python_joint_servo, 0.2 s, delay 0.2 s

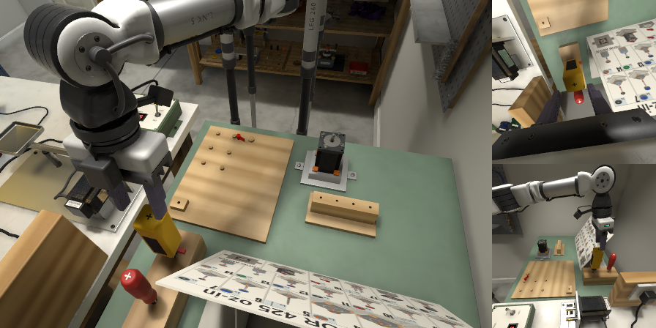R joints -27 104 89 48 84 91 158, 945 26 258, 17 1 -99, -1 100 1, 50. Torso joints 638. Base. Camera 1103 255 612, -58 -23 -78, -29 96 -7
arm.servo_j([-0.467, 1.819, 1.549, 0.838, 1.473, 1.596, 2.750])
arm.gripper.move(0.050)
torso.move(0.638)
base.move(0.000, 0.000, 0.000)

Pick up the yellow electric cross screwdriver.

arm.servo_j([-0.480, 1.805, 1.553, 0.860, 1.478, 1.581, 2.741])
